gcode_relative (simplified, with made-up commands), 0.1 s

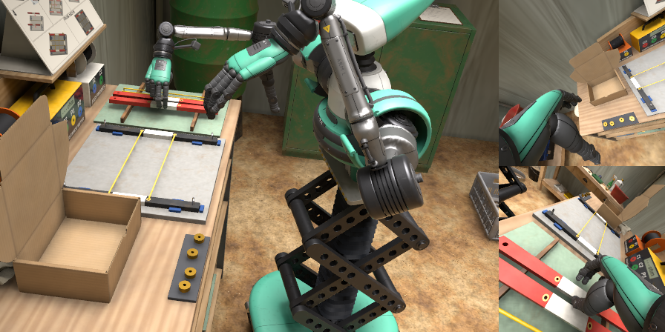R 521 -399 911, 1 0 -100, 22 97 0, 30, tips 15 24 125, 24 68 126, 6 69 126, -10 40 66, -21 39 60. L 412 323 1268, 0 0 -100, -100 0 0, 96, tips 15 12 123, 21 -106 124, 4 -106 125, -13 -107 122, -28 -104 102. Base. Camera 589 1151 1701, -20 -81 -55, -98 18 9

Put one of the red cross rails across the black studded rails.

T1 G91 G1 X0.1 Y0.9 Z0.0 A0.0 B0.2 C0.0 S28.4
